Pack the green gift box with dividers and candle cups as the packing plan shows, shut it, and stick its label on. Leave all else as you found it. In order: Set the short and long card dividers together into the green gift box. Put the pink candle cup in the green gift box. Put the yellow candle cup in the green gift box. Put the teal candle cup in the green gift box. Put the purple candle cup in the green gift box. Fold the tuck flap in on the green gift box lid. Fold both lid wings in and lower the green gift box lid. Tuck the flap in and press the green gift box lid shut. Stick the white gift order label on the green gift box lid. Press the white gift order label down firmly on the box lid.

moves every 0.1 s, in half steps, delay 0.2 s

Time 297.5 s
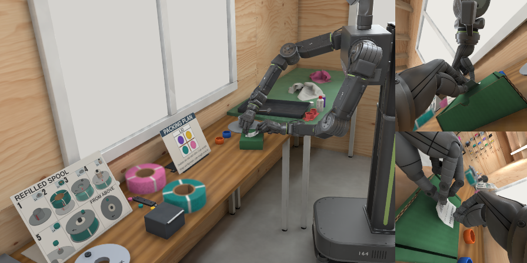C522 R553701725466594492464479409000t513538603i521540605m505540604r492535548l482535544e620614780 L568698721417554515555584497000t513467604i519458605m505456604r491464548l482466544e642665648

Rt500501500i500499500m500500501r499500500l501500500 Lt500502500i500497501m500497500
Rt500501499m499500500r500499502l501499502 Lt500502500i500496501m500497500
Rt500504498i499497499m499498499r500499503l501498503 Lt500506500i499492501m500494501r500500501l500500501
Rt500506498i498496498m500496498r500499503l500499503 Lt500507500i500494499r500501504l500502502
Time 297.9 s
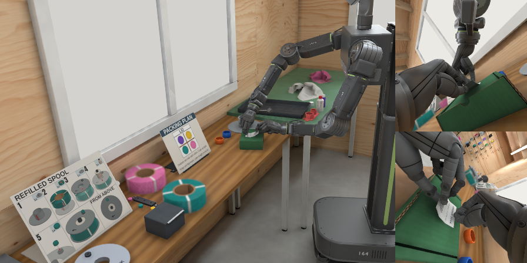C522 R553701725467594492464479409000t513536604i520542605m505541605r492536547l482536542e620614780 L568698721417554515554584497000t512469604i519457606m505454604r491464548l482466544e642665648

Rt501507498 Lt500507500i501492500r500500503l500501504
Rt501508497i498496498 Lt501505500i502493500r500501505
Rt501509497i498495498m500496498 Li501496500r500502503l501500503
Rt501510496i498494498m499495497r500500499l501500499 Lm501499500r500501503
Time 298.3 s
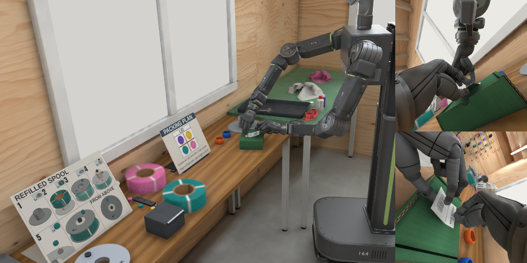C522 R553701725467594492465479409000t513536604i520541605m505540605r492535550l482534546e620614780 L568698721417554515554584497013t512476604i519451606m505449605r491465551l482467546e642665648

Rt501511496r500501499 Lt501500500
Rt501512495i498493497l500500499 Ll500500501
Rt502513495m500494497r500501499l500500499 Lt501499500l500500501
Rt502514494i498492496m500494496r500501498l500501499 Lt501498500
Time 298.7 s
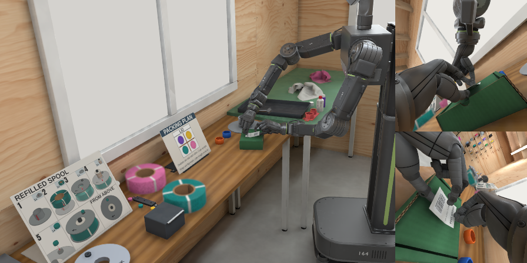C522 R553701725467594492465479409000t513537604i520541605m504540605r492535550l482534545e620614780 L568698721417554515554584497018t512478604i520448606m505448605r491466555l482467549e642665648

Rt502514494m500493496l500501499
Rl500501499
Rl500500499 Lt500499500
Rr500500499
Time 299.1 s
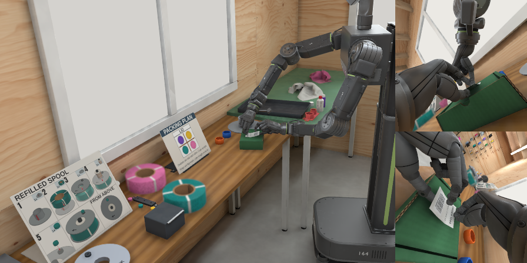C522 R553701725467594492464479409000t513539603i521541605m505540604r492536548l482535544e620614780 L568698721417554515554584497017t513476604i520448606m506448605r491466555l482467550e642665648

Rt500504498i498497499m498498499r500501498l500501498 L503498499t500499500
Rt500499499i499499500m498501500r500500499l500500499 L511496497
Rr500499502l501499501 L521492496
Rl501499503 L532486493
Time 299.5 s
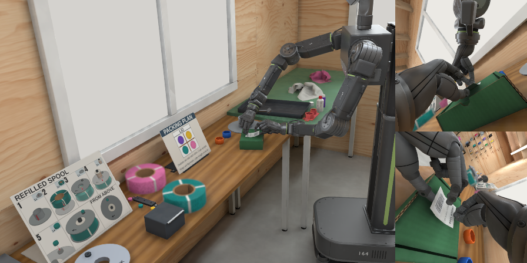C522 R553701725466594492464479409000t514539603i521541605m505540605r492536547l481535542e620614780 L568698721417554515554584497016t513475604i520448606m506448605r491466555l482467550e642665648

Rr500499503l501499503 L539480488
R500504500 L549470475t500499500e532504456
L553462457e542502439
Rr500500501l500500501 L545454429t500499500
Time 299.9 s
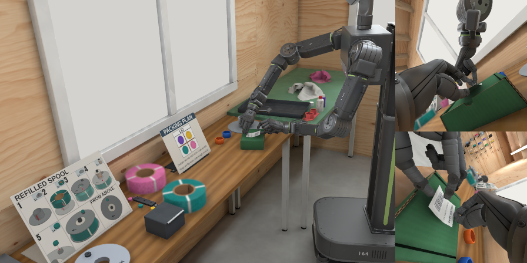C522 R553701725467594492465479409000t513537603i521542605m504541605r492535549l482534545e620614780 L572696720417554515555584497015t513475604i520448606m506448605r491466555l482467550e644665646

R502502501 L531454410
R502494501 L518460409
R503486499m501499500 L509468424
R510482499 L505480452
